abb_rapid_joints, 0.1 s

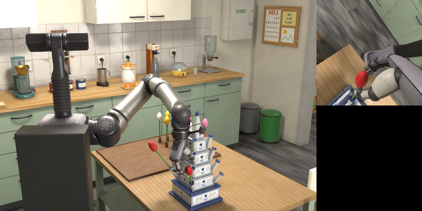R joints 128 33 -120 125 57 -73 74, -53 -465 236, 24 -47 -85, -50 69 -53, 42, tips 13 10 105, 20 65 106, 6 65 106, -8 35 51. Torso joints 823. Base. Camera -1266 -337 833, 96 -2 -28, -2 -100 -1
MoveAbsJ [127.9,33.4,-120.4,124.8,56.7,-72.6,74.0], vmax, fine, tool0;
g_MoveTo 42.3;
Set_thumb [13.1,10.3,104.7];
Set_index [20.3,65.4,106.0];
Set_middle [5.8,65.1,105.7];
Set_ring [-8.3,34.8,50.9];
Set_torso [822.7];
Set_base [0.0,0.0,0.0];

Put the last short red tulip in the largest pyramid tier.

MoveAbsJ [128.1,31.9,-125.8,123.9,53.0,-76.9,73.4], vmax, fine, tool0;
g_MoveTo 51.2;
Set_thumb [13.1,7.1,104.7];
Set_index [20.3,71.6,105.7];
Set_middle [5.8,71.5,105.5];
Set_ring [-8.3,33.8,54.9];
